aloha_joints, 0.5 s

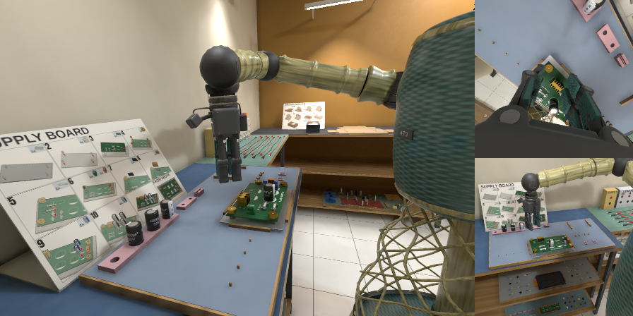R joints 106 14 79 96 -75 -82 65, 688 144 144, -1 0 -100, 25 -97 0, 42. Torso joints 561. Base. Camera 627 648 300, 7 -97 -24, -100 -6 -5
[1.842, 0.251, 1.373, 1.679, -1.313, -1.423, 1.126, 0.38, 0.561, 0.000, 0.000, 0.000]

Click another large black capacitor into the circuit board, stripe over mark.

[1.855, 0.089, 1.296, 1.363, -1.240, -1.402, 1.955, 0.38, 0.560, 0.000, 0.000, 0.000]
